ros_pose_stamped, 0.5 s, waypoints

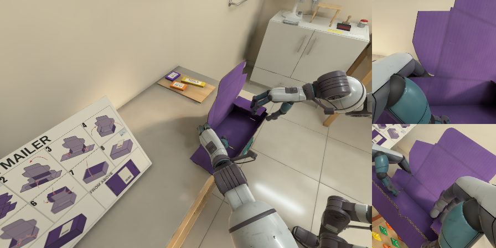R 620 -56 888, 32 10 -94, 89 32 34, 50, tips 22 23 153, 30 93 155, 5 93 155. L 745 111 827, 19 -79 -58, -93 3 -36, 55, tips 29 -22 153, 29 -100 155, 6 -96 154. Base. Camera 581 588 1416, 38 -56 -74, -82 -58 2
right_pose: {position: {x: 0.6204, y: -0.0562, z: 0.8882}, orientation: {x: 0.568, y: 0.805, z: 0.135, w: 0.104}}
right_gripper: {position: 0.0503}
right_thumb: {thumb_x: 0.0222, thumb_y: 0.0225, thumb_z: 0.1529}
right_index: {index_x: 0.0301, index_y: 0.0930, index_z: 0.1546}
right_middle: {middle_x: 0.0052, middle_y: 0.0935, middle_z: 0.1547}
left_pose: {position: {x: 0.7452, y: 0.1111, z: 0.8269}, orientation: {x: 0.557, y: -0.691, z: 0.416, w: 0.197}}
left_gripper: {position: 0.0551}
left_thumb: {thumb_x: 0.0293, thumb_y: -0.0223, thumb_z: 0.1527}
left_index: {index_x: 0.0294, index_y: -0.0998, index_z: 0.1545}
left_middle: {middle_x: 0.0062, middle_y: -0.0958, middle_z: 0.1539}
base: {forward: 0.0000, left: 0.0000, turn_left: 0.000}

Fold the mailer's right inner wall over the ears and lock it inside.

right_pose: {position: {x: 0.6282, y: -0.0689, z: 0.8857}, orientation: {x: 0.415, y: 0.893, z: 0.155, w: 0.074}}
right_gripper: {position: 0.0494}
right_thumb: {thumb_x: 0.0214, thumb_y: 0.0232, thumb_z: 0.1534}
right_index: {index_x: 0.0302, index_y: 0.0934, index_z: 0.1545}
right_middle: {middle_x: 0.0062, middle_y: 0.0935, middle_z: 0.1547}
left_pose: {position: {x: 0.7457, y: 0.1100, z: 0.8204}, orientation: {x: 0.557, y: -0.693, z: 0.416, w: 0.191}}
left_gripper: {position: 0.0587}
left_thumb: {thumb_x: 0.0212, thumb_y: -0.0186, thumb_z: 0.1535}
left_index: {index_x: 0.0295, index_y: -0.0978, index_z: 0.1545}
left_middle: {middle_x: 0.0061, middle_y: -0.0953, middle_z: 0.1539}
